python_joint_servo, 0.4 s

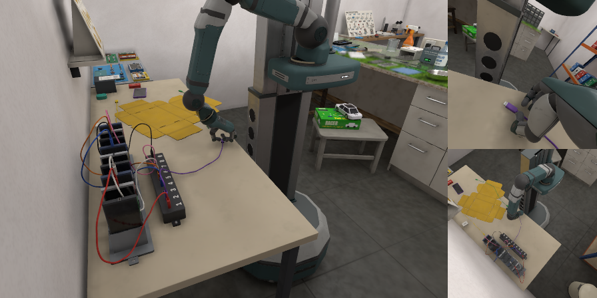R joints 90 60 105 51 -156, 33 -325 8, -24 2 -97, 32 95 -6, 6, tips 18 32 106, 18 63 108, 7 43 74. Torso joints 685. Base. Camera 940 -659 556, -80 30 -51, 35 94 0
arm.servo_j([1.569, 1.046, 1.832, 0.889, -2.728])
arm.gripper.move(0.006)
arm.move_thumb(0.018, 0.032, 0.106)
arm.move_index(0.018, 0.063, 0.108)
arm.move_middle(0.007, 0.043, 0.074)
torso.move(0.685)
base.move(0.000, 0.000, 0.000)

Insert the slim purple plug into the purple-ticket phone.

arm.servo_j([1.568, 1.084, 1.810, 0.870, -2.729])
arm.move_thumb(0.018, 0.031, 0.106)
arm.move_index(0.018, 0.062, 0.107)
